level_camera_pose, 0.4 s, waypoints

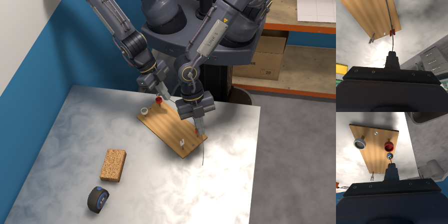R -104 996 831, 38 88 -27, 58 0 82, 0. L 10 976 663, 14 93 -34, 96 -5 27, 0. Camera 1879, -8 79 60, 100 10 0
R474749458538588473558500582000 L502744416514593466596495527000

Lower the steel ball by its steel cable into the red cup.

R474750458538588473558500581000 L502744416515593465596495527000
